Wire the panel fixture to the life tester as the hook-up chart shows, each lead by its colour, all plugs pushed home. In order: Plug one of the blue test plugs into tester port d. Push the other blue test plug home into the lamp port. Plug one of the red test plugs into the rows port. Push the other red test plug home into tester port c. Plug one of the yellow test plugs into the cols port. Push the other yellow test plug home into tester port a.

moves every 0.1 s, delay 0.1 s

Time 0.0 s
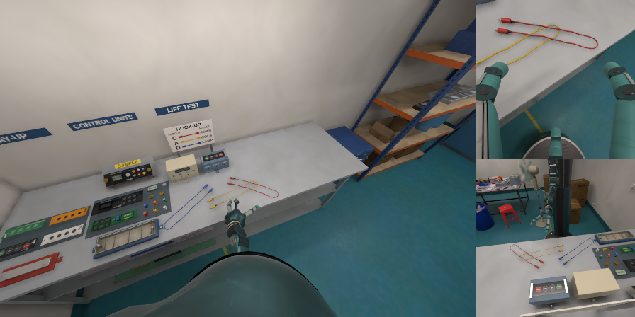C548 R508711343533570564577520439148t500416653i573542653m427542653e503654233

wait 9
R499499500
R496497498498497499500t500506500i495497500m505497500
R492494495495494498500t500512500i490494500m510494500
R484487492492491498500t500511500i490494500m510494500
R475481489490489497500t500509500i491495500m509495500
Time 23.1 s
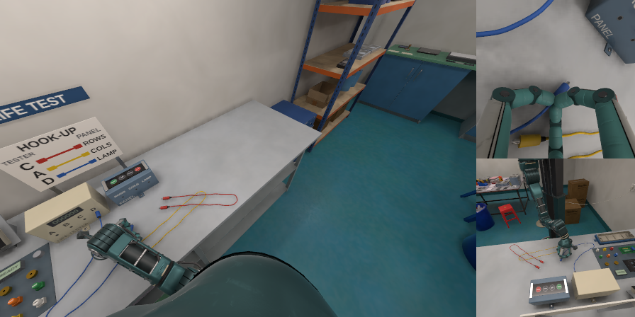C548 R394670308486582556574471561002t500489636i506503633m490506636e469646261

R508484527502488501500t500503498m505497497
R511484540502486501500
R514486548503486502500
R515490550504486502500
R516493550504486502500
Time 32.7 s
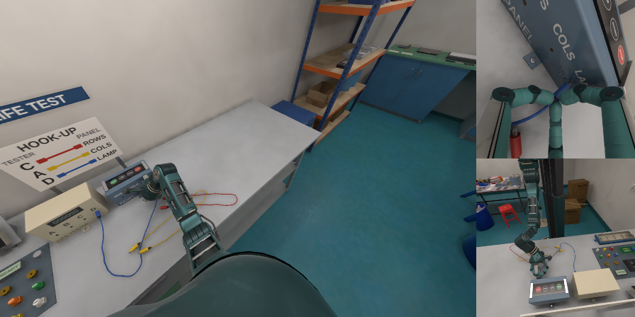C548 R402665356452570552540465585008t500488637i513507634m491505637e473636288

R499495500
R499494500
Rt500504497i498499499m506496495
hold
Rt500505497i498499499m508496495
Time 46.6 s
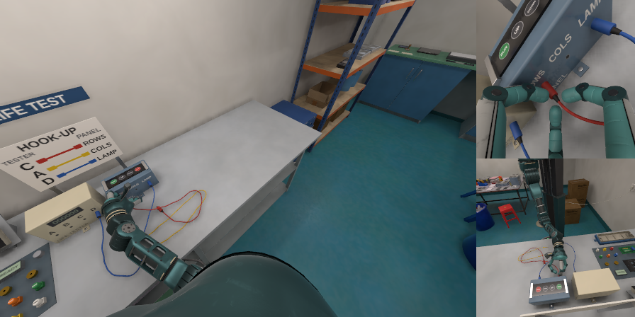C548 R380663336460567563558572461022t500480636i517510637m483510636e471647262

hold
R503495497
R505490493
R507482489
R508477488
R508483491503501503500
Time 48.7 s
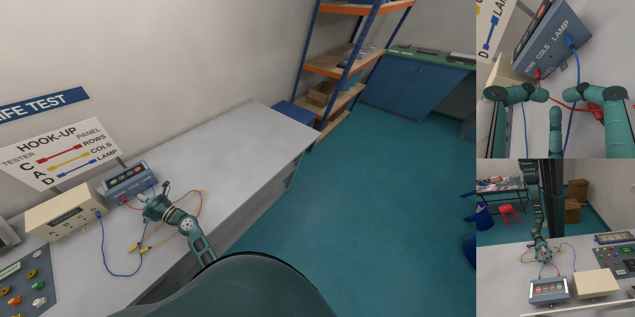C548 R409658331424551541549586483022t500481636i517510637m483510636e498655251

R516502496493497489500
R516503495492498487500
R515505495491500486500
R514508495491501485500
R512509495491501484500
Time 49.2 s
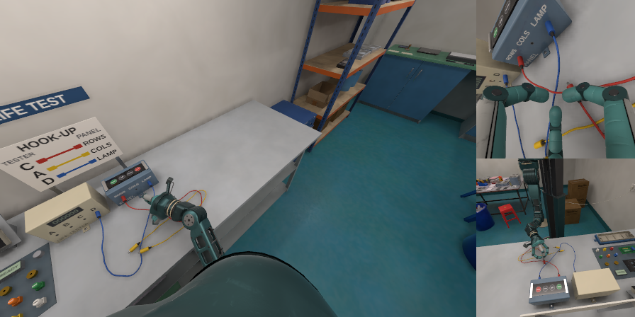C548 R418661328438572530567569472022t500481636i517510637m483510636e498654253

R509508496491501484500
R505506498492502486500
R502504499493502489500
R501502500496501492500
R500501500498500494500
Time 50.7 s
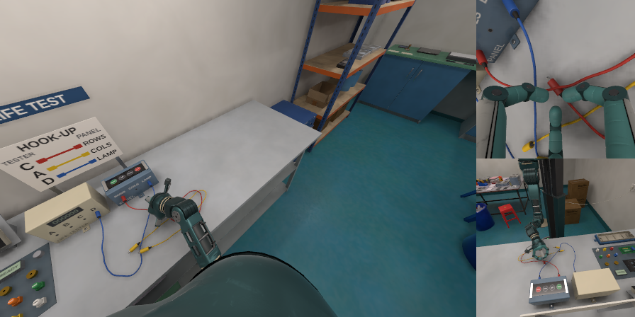C548 R417670329451584524575555463022t500481636i517510637m483510636e494653258

R498509502501501503500
R499506501t500504500i497499500m502499500
R499504500t500506500i496497500m504498500
R499502500
R500502500t500505500i495497500m504498500
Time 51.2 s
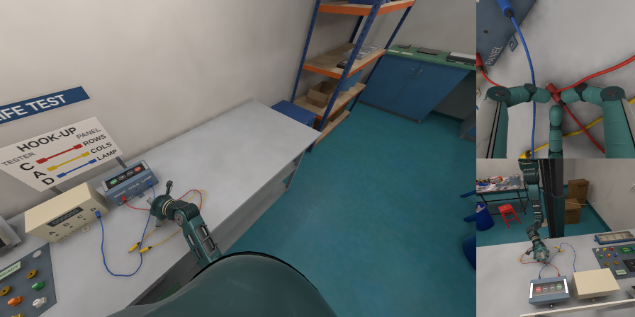C548 R416673330449582526573557463015t500484637i514508637m486508636e495654257

R500503500500500500500t500500499i500500499m504498500
R500502499t500499499i500500499m504498500
R500502499t500500499i498499499m500500499
Rt500504499i495497498m502499498
Rt500506497i493496496m505497496
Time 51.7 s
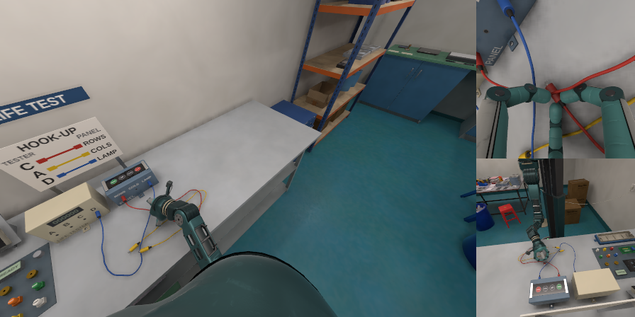C548 R416673330449582526573558463013t500484637i513508637m488507636e495654256

Rt500507496i492495494m507496495
hold
hold
Rt500504498
R500501500
R500499500
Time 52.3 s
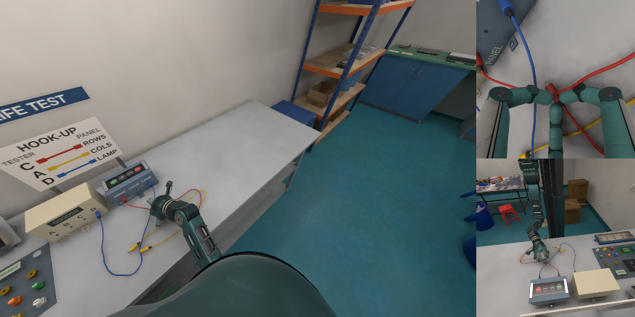C548 R416673330449582526573558463011t500487635i513508637m488507636e495654256

R500496500
R500492500
R499487501501500502500i494496496
R496483502502499508500t500503498
R490478503504497513500i494497497m505497497
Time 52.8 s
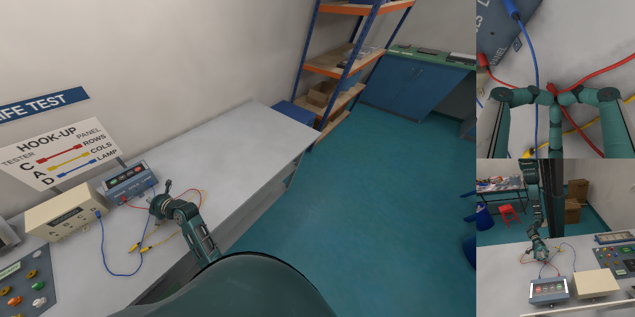C548 R416669330447580527572559464007t500488635i510506635m490506635e495654257

R483475504505497516500
R475473505506497518500t500503499
R467472506506497518500m506497496
R462472505505498518500i494497496
R459472502505498517500t500502500m506496496
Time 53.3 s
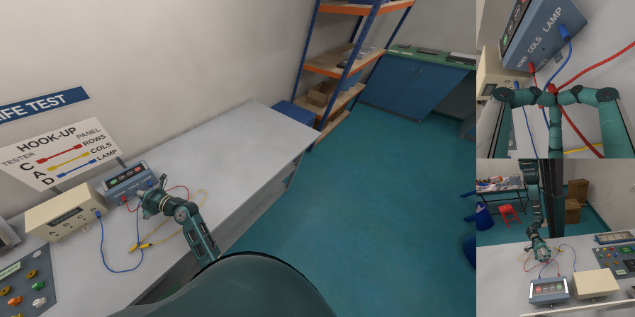C548 R402654333424558530552581474005t500491633i510506635m490506635e492653260

R456473497505500516500i493496496
R454474492504502515500
R456477483503505512500m507496496
R462479472502508508500t500501500
R469482463502511505500i492495495
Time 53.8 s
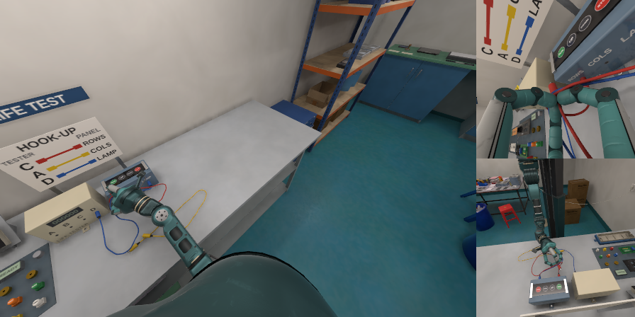C548 R379641329414535537529593479003t500492633i510506636m491505636e482651261

R476487459502512502500t500501500
R478497458500511498500t500501500m506496496
R477509461497510494500
R477522469495510490500t500502499i490494493
R478530479493509487500
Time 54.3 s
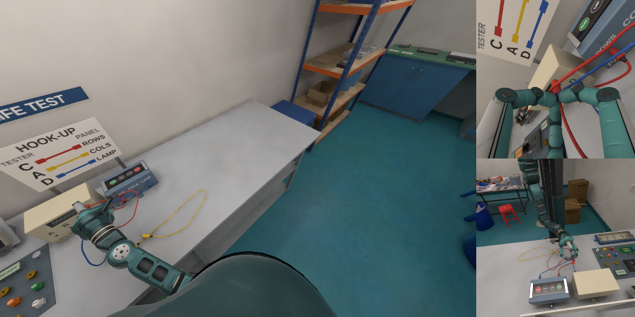C548 R367641311425539554527592471003t500493634i512507638m494504635e474650253

R481533488491507486500m505497496
R485533496490506485500i490494493
R488528500491506486500
R490521501492505488500
R493514501494503491500
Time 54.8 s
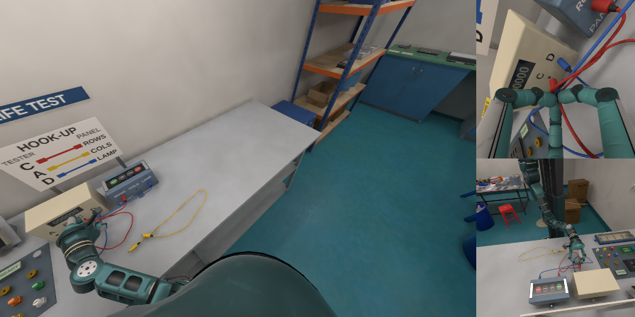C548 R359659307447566554545575452002t500493634i511506638m493504635e461644254

R496509501496502493500
R498505501498501496500
hold
R500500500499500500500
hold
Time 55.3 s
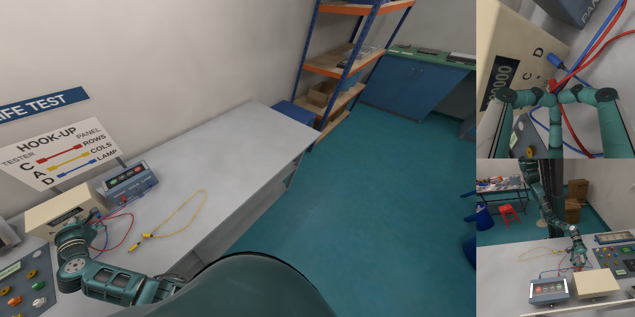C548 R358662308452571551548570448002t500493634i511506638m493504635e458641255

hold
R505498494499501503500
R511495486498501506500
R517491478497501508500
R522488474495501510500
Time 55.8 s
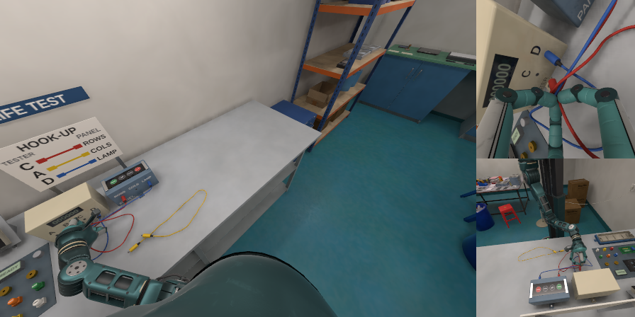C548 R361660304449570550544572446002t500493634i511506638m493504635e464645252

R525487474495501511500
R525487476495501511500
R524487478495501510500
R522487481495501509500
R518489486496501507500
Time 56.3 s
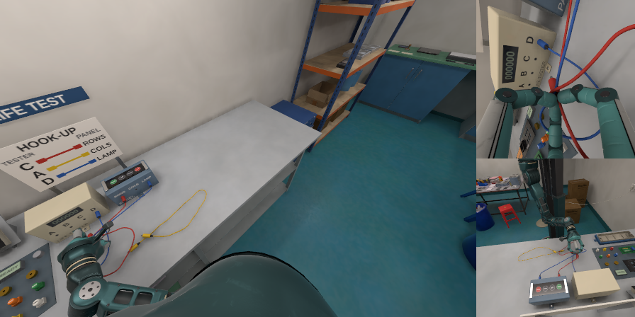C548 R373654291437563545529573438002t500493634i511506638m493504635e478651247

R513492491497500504500
R507496496499500502500
hold
hold
hold
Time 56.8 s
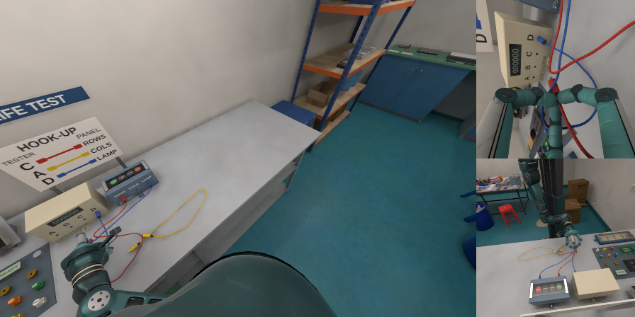C548 R378651288434561544524573436002t500493634i511506638m493504635e482652246

R504501494498499501500
R508501487497497503500
R514502480495496504500
R517501476494495505500
R518500477494495505500
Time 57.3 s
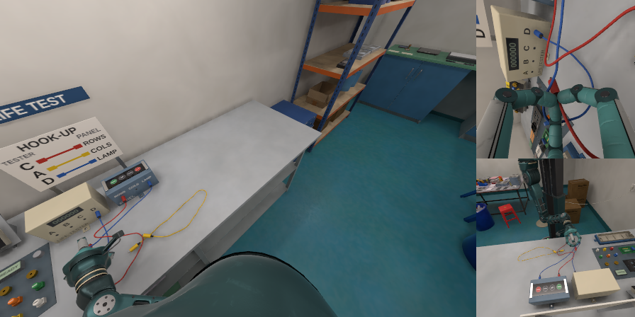C548 R382651282429560538524570433002t500493634i511506638m493504635e490654245

R516499480494495504500
R513500485495496503500
R509500489497497502500
R504500494
R501500498
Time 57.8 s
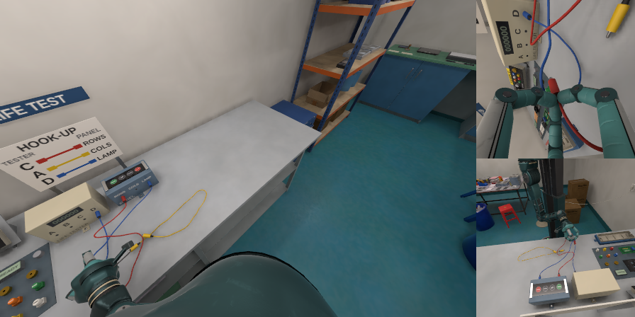C548 R388651272423558528525566429002t500493634i511506638m493504635e498655245

hold
R500499500
R501499499
R506501495499498501500
R512501490497497502500
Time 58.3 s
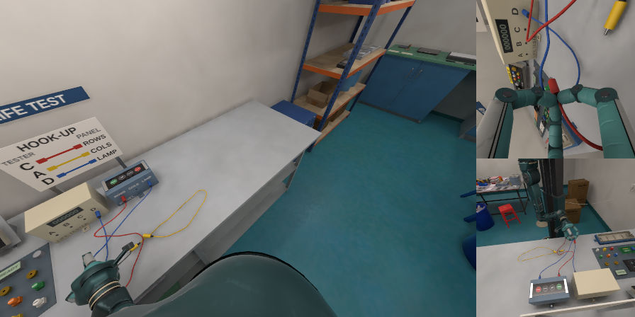C548 R389651272423558527525566429002t500493634i511506638m493504635e500655245

R515495485496496503500
R514487483497496505500
R509479486498497507500
R504474491499498508500i491495494m505497497
R501473495500499508500t500501500i492496495m504498498
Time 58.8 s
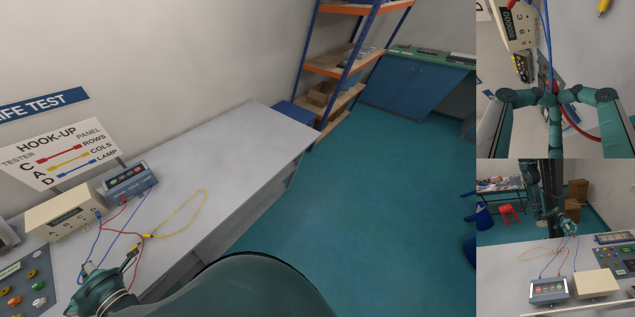C548 R395642264415549519522566428002t500493634i510506638m493504636e506655245

R501475498501500507500
R501480500501500505500m504498497
R501486501501500504500
R501492501
hold
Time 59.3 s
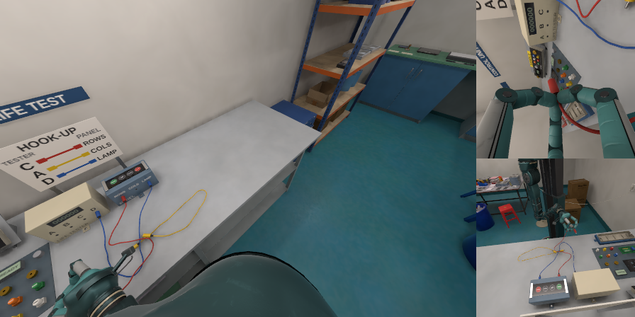C548 R395633264412543520517568429002t500492635i510506638m493504636e506655245

R500500500
hold
R499501501
R494504505502501499500
R489509510504501498500
R481514516507502497500
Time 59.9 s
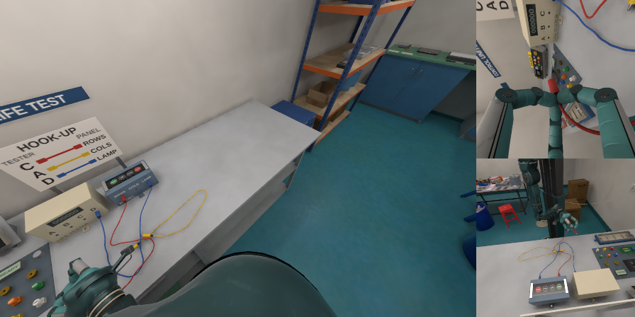C548 R392636267413544523517571431002t500492635i510506638m493504636e504655245

R475518521509502497500
R471521525511502496500
R470522529512502495500i492495494m505497497
R470521530512501494500t500502499i491495493m505497496
R470521531512501494500t500503499m506496496
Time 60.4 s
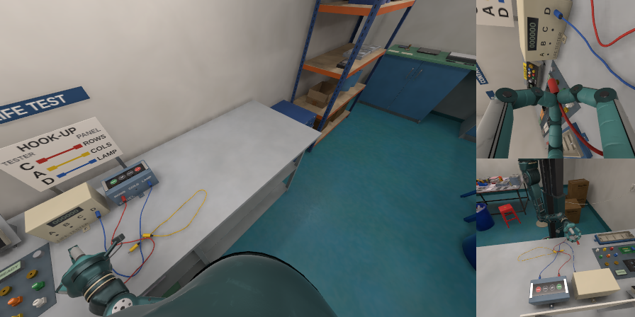C548 R377647282418545534523581447002t500493634i510506638m493504636e492654246

R470520532512501493500i490494492m506496495
R471519533512500493500
R472518534511499492500t500503498
R473518533511499491500
R478516530510500492500
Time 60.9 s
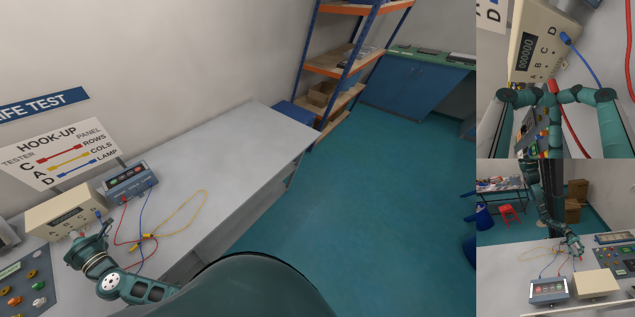C548 R362658300425549544535587465001t500493635i510506638m493504636e477651251

R483514525508500493500
R489510517506500494500
R494506510504500496500
R498502505
hold
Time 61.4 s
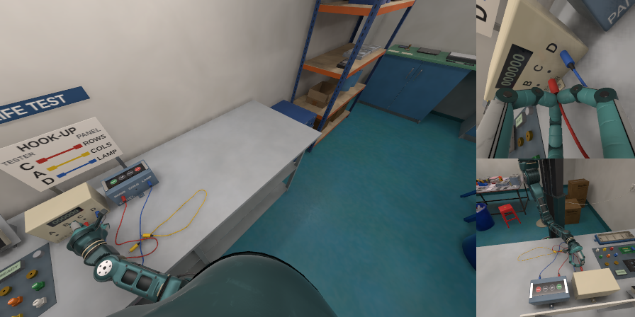C548 R358662307429551548542586471001t500493635i510506638m493504636e470647255

hold
hold
hold
R500500499503500496500
R499500499506500493500
R499499499508500492500
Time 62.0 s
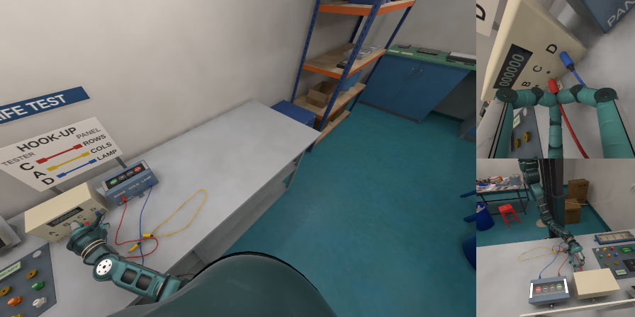C548 R358662307431552550546585475001t500493635i510506638m493504636e469647255

R499500499508500492500
R499499499508500492500
R499499500508500492500
R499500499508500492500
R499501499507500492500
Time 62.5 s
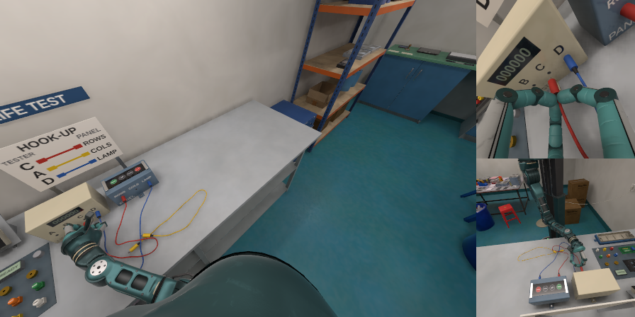C548 R357661307439554558559580487001t500493635i510506638m493504636e467646254

R499500499507500492500
R499500500507500492500
R500500500505500495500
hold
hold
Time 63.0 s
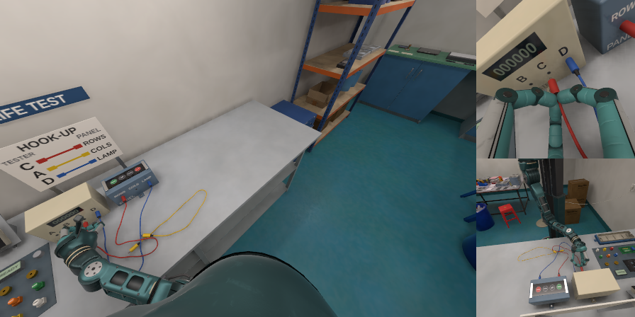C548 R357662307445554563567574494001t500493635i510506638m493504636e465645254

hold
R498501502500501501500
R495501504501501501500
R494502504501501501500
R495503504501500501500
R496503503
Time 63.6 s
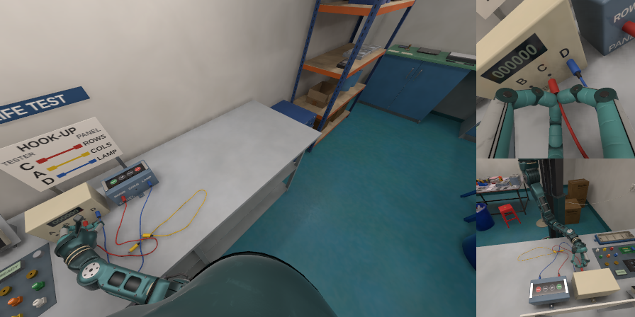C548 R356662308445553565566575494001t500493635i510506638m493504636e463644254

R496502503
R497503503
R497502503
R497501503
Rt500502499i491495493m506497496
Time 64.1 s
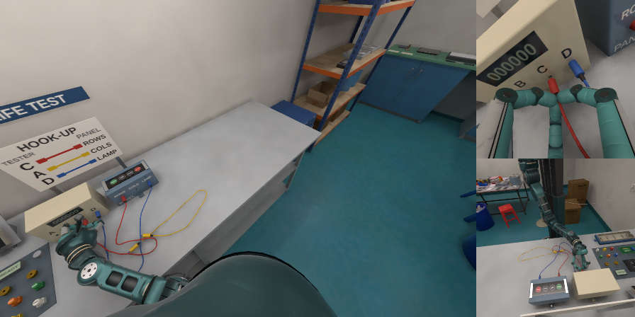C548 R353664310445552565565576495002t500493634i510506638m493504636e461643255

R498500502t500503499
Ri490494492m507496495
R499500502
hold
hold
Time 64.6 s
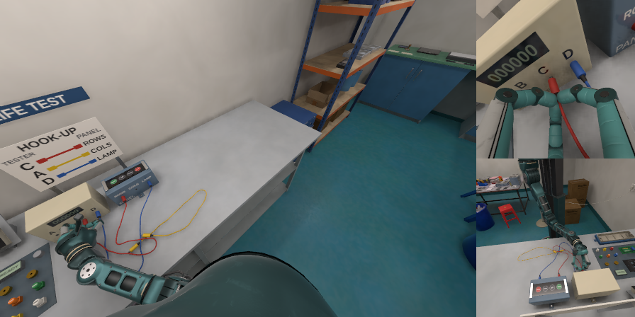C548 R353664310445552565565576495002t500493635i510506638m493504636e460643256

R500499502
R501498502
R499499503
R498500504
R496499505
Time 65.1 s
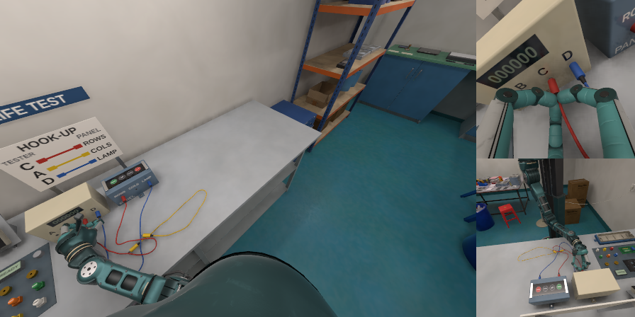C548 R353663311445552565565576495001t500493635i510506638m493504636e460643256

R495500506
R494500507
R494500508
hold
hold
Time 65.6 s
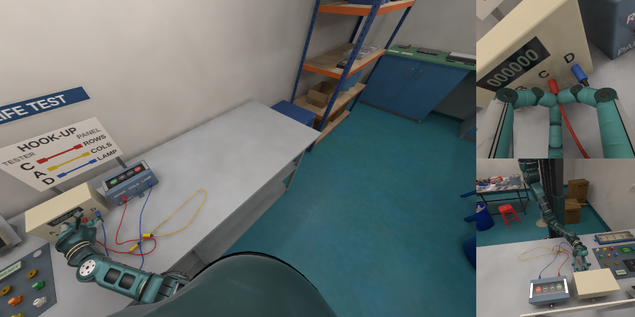C548 R352663312445552565565575495002t500493634i510506638m492505636e458642257

R495499505
hold
hold
R498499503i491495493m507496496
R500499501t500501500i492495495m506497497
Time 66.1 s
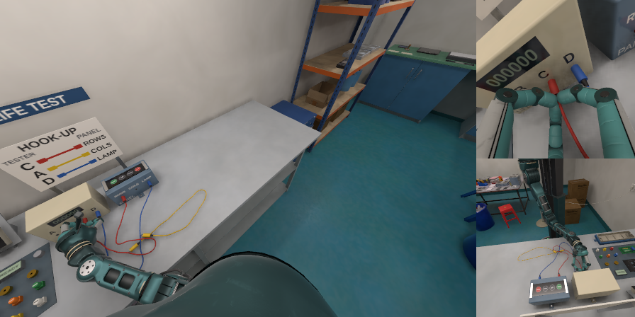C548 R352663312445552565565575495002t500493634i510506638m492505636e459642257

R500499500i493496495m505497497
R501499499
R501499499t500498501i496498497m501499499
R501499499t500492502i502501498m496503500
R502499498t500488502i506504498m492505500
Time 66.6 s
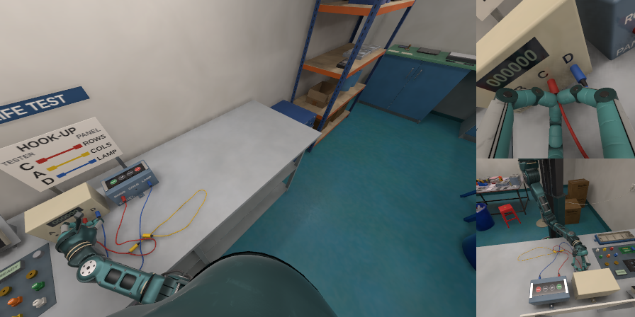C548 R353663311445552565565576495003t500492635i510506638m492505636e460643256

R502500497i507504499m491505500
hold
Rm497502501
hold
hold
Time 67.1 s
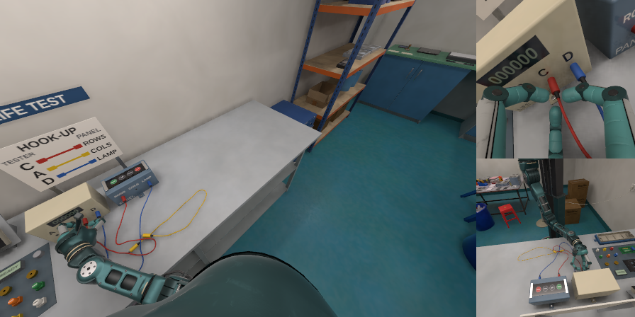C548 R353663311445552565565576495022t500481637i517510637m483510637e461643256

R502495497
R504489493m501500500
R506481488
R508477486500500501500
R510483489500497505500
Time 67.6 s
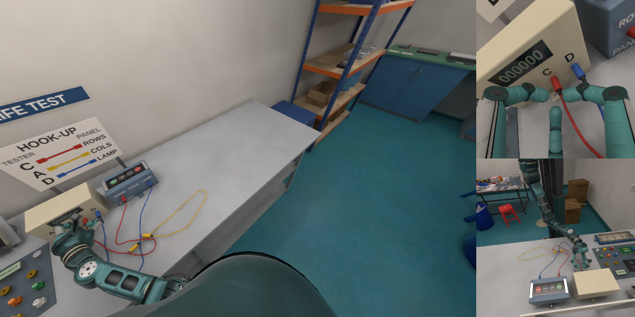C548 R356656306444552565565576495022t500481637i517510637m483510637e463645254

R513492495500493509500
R522499500498489511500
R530501503497486511500
R538501505496485510500
R543502505496485508500
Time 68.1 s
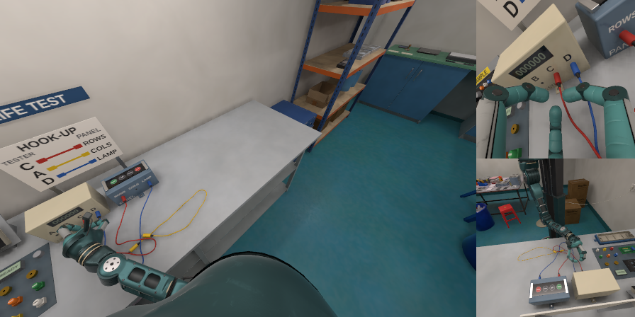C548 R368655305424542550550586503022t500481637i517510637m483510637e482652253

R546503505495486505500
R547504504495487501500
R543503502495489498500
R540504501494492495500
R538504499494494491500
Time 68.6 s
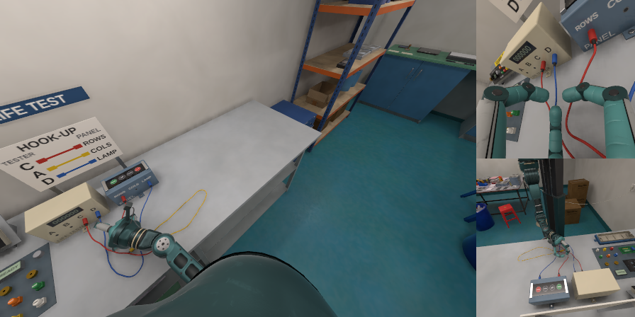C548 R391656306415545528549587505022t500481637i517510637m483510637e498655248

R538504498494495489500
R538503498493495486500
R538504498493496484500
R536506497493497483500
R531508496492497483500
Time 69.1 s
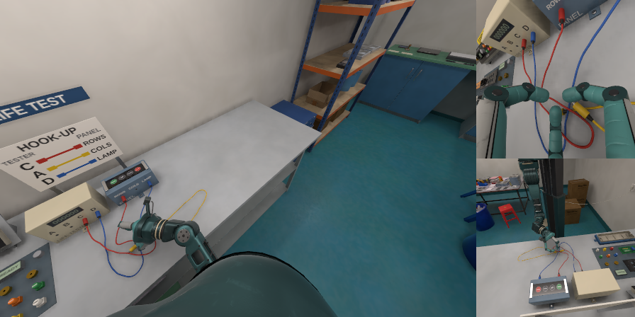C548 R410659305426565516567575501022t500481637i517510637m483510637e502655245

R525509496493498482500
R520510497494498482500
R513508499494498485500
R506506500495499488500
R501504500497499491500
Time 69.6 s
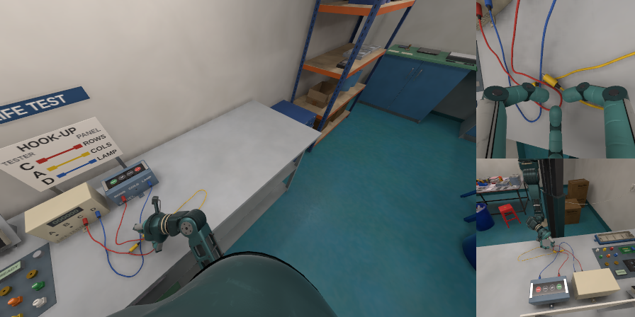C548 R422664303448585505585552496022t500481637i517510637m483510637e499655251

R499502499499499494500
R500501499
R500500500500500499500
hold
hold
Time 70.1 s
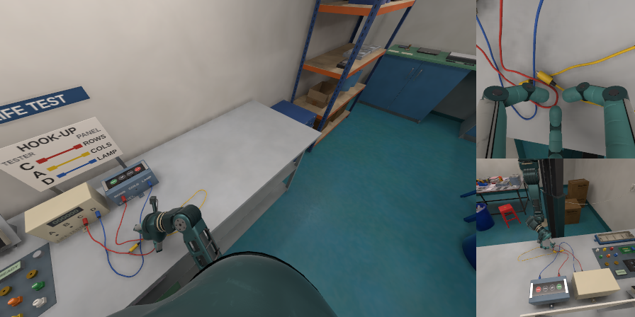C548 R422665303455589503589545495022t500481637i517510637m483510637e497654253

R494504501500499505500t500503500i497498500m503498500
R488508502500497510500t500501499i498499499m502499499
R488511502500497512500t500503498i495497497m505497497
R490510502500497512500t500501500i499500500m501500500
R492510501500497511500t500502500i498499499m502499499
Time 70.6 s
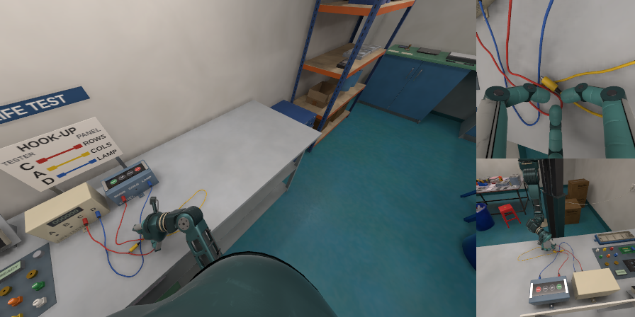C548 R417668303443582501582557498016t500483635i514508635m487508635e499655251

R493509501500498510500t500500501i500500501m500500501
R495507501i499499500m501499500
R497506500500500502500t500502498i496498498m504498498
R498503500t500505500i497498501m503498501
R499502499i497498501m503498501
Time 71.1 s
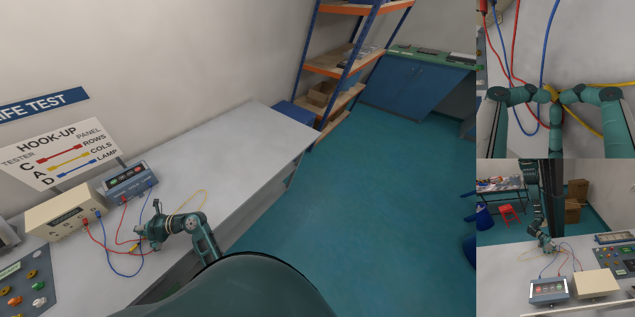C548 R414672304434575500575566500011t500485635i512507635m489507635e500655250

R499501500i497498502m503498502
Rt500499500i501500500m504498500
R500501500t500501499i497498498m503498498
R500500500t500504498i494497496m505497496
R503498500i493496496m505497495
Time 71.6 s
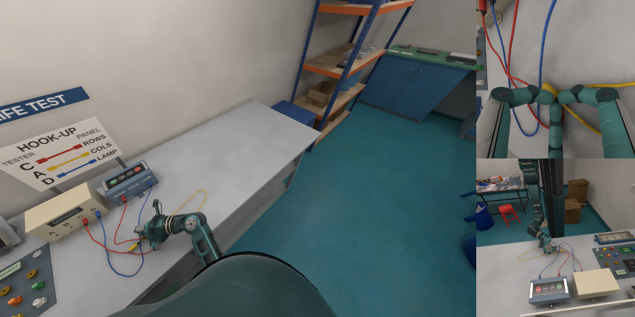C548 R414672304434575500575566500007t500488636i511506637m491505637e500655250

R507497500
R512494500
R514490500t500501500
R514485501
R511483501
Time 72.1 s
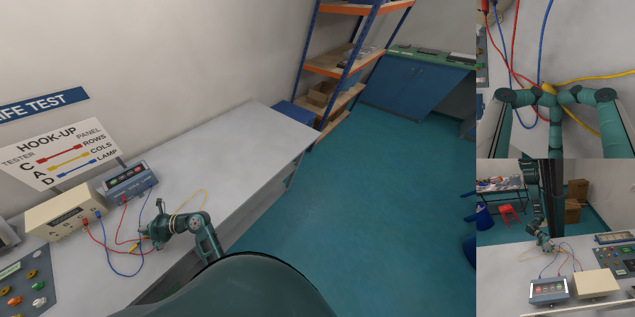C548 R419669303434575500575566500003t500492634i509505637m491505637e501655248

R506488500m506497496
R502496500
hold
R500500500
R500499500
R499498501502502503500
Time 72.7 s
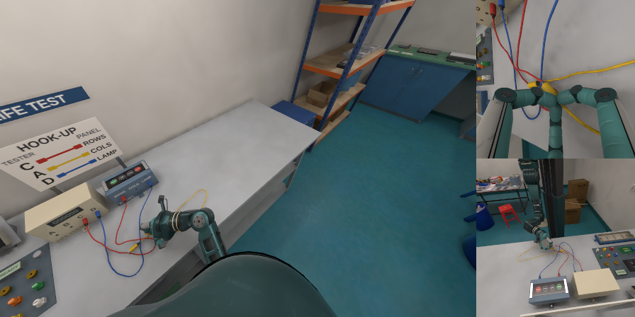C548 R421665304434575500575566500003t500492634i509505637m491505637e501655248

R498495503504505506500
R496493505506507510500
R494491507507509512500
R493492509508511513500
R492491511508512513500
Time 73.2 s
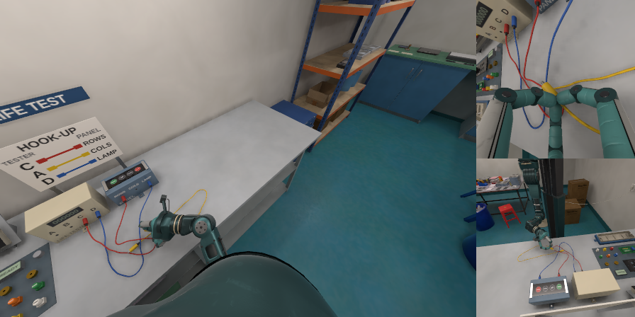C548 R419661307424562517563578499003t500492634i509505637m491505637e505655241

R491491514508513513500t500501500
R489492515509513512500
R488492516508513511500
R487493517507514509500
R486493518507516506500
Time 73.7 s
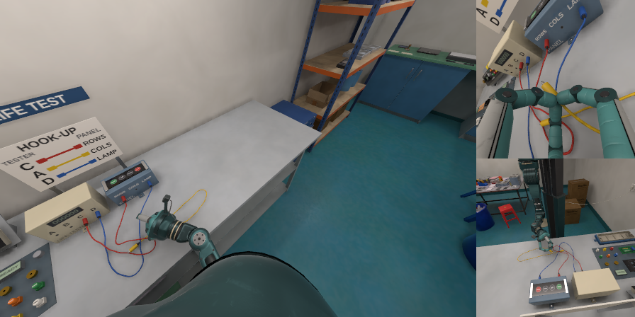C548 R413656315420543541547588498002t500493634i509505637m491505637e507655239

R485494519506517503500
R483496520504517499500
R482499520502518495500
R482501520501518492500i494496496
R482503519500517491500t500501500i493496495m507496495
